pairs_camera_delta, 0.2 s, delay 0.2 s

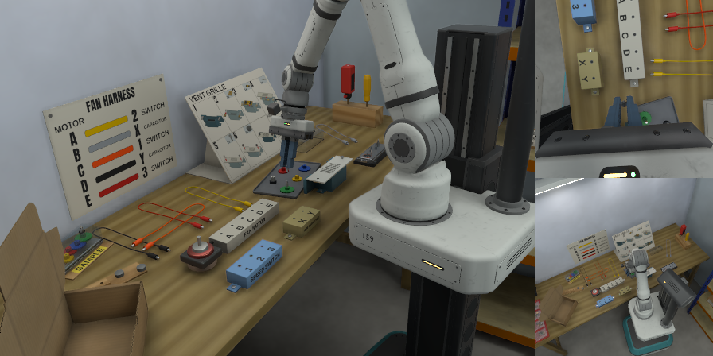R 53 -40 1305, -12 97 19, -82 -20 53, 10. Base. Camera 650, -6 -90 -42

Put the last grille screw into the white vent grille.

position x=+83 y=-5 z=+64 rotation rx=+0.1 ry=+0.7 rz=-0.3 grip=-10 | base forward=+0 left=+0 turn_left=+0.0
